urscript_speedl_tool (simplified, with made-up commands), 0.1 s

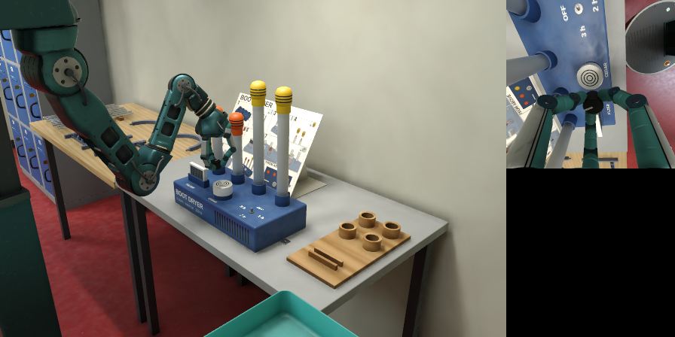R -110 492 1197, 6 100 5, -100 6 -1, 23, tips 0 -15 151, 19 11 151, -19 11 151. Base. Camera 676, 0 39 92, 100 1 0

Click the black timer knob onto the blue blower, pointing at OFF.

speedl(in_tool([0.185, -0.188, 0.072, -0.03, 0.10, 0.36]), a=5)
rq_move(217)
set_thumb([0.000, 0.000, 0.000])
set_index([0.000, 0.000, 0.000])
set_middle([0.000, 0.000, 0.000])
set_base([0.000, 0.000, 0.00])
